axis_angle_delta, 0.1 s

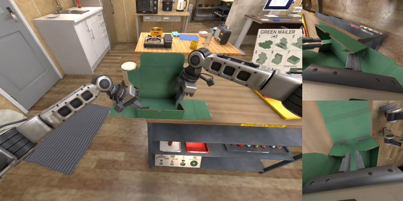R 515 -133 908, 1 19 -98, -100 2 -1, 15. L 481 43 882, 8 -64 -76, 1 77 -64, 0. Base. Head 0 46. Camera 120 0 1302, 70 -1 -72, -1 -100 0

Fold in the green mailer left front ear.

right position: -0.2 -0.2 -1.0; rotation: -0.57 0.81 -0.13 0.9; gripper: 1.7
left position: -0.8 -1.0 -0.1; rotation: -0.79 0.58 0.20 0.1
base: 0.0 0.0 0.0
